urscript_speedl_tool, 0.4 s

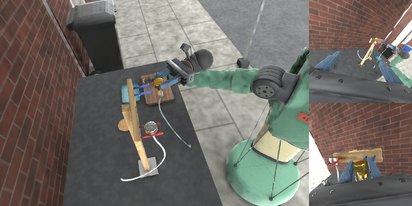R -35 488 500, -84 -3 -54, -54 0 84, 39. L 272 403 -64, -86 25 45, 42 -16 89, 110. Camera 1787, -8 77 63, 99 10 0

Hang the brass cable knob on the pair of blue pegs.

speedl(in_tool([0.001, 0.035, 0.081, 0.00, 0.12, 0.01]), a=5) # right
rq_move(188) # right
speedl(in_tool([0.000, -0.001, 0.001, 0.00, 0.00, 0.00]), a=5) # left
rq_move(0) # left
